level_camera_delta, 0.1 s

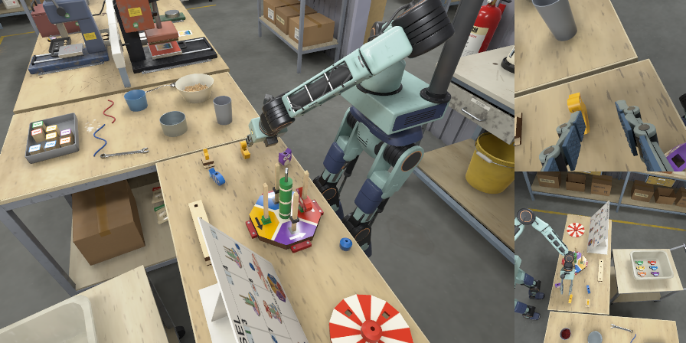R -20 659 860, -21 76 62, 94 -1 33, 44. Base. Camera 743, -2 68 73, 100 3 0

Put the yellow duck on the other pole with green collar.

R472507497500500501500 B500500500
